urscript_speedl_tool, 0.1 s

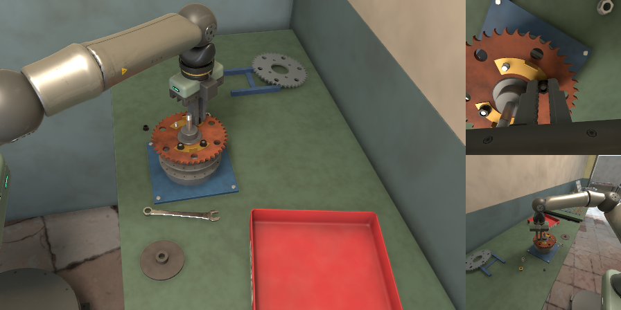R -48 653 731, 0 100 0, 68 0 73, 11. Camera 777, 3 73 69, 100 -4 0

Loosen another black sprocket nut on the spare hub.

speedl(in_tool([0.000, 0.000, 0.000, 0.00, 0.00, -0.91]), a=5)
rq_move(255)
